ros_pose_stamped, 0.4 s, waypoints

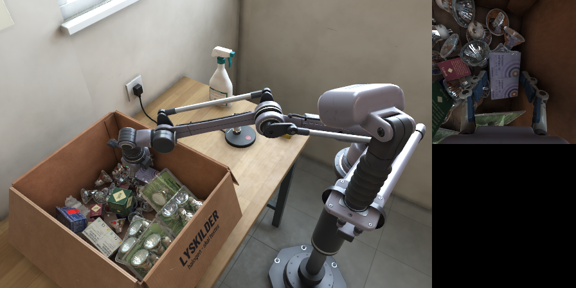R 614 329 798, 18 -22 -96, 4 -97 23, 69. Camera 18 780 1662, 38 -58 -72, -84 -55 0
pose: {position: {x: 0.6143, y: 0.3293, z: 0.7985}, orientation: {x: 0.989, y: 0.032, z: 0.087, w: 0.112}}
gripper: {position: 0.0691}

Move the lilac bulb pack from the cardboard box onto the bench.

pose: {position: {x: 0.6154, y: 0.3278, z: 0.7877}, orientation: {x: 0.993, y: 0.029, z: 0.085, w: 0.078}}
gripper: {position: 0.0633}
